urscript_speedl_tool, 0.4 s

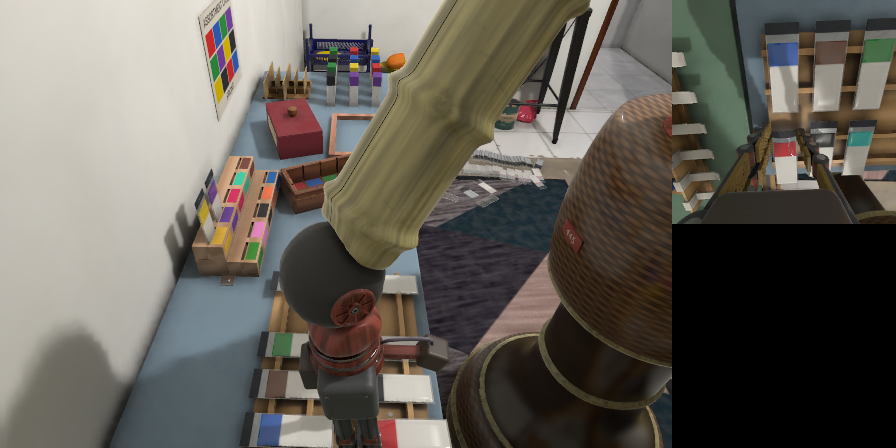R 34 521 226, 13 99 0, 3 0 100, 40. Camera 553, 0 65 76, 100 0 0

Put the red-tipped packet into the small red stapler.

speedl(in_tool([-0.004, 0.001, -0.019, 0.00, 0.00, 0.00]), a=5)
rq_move(182)
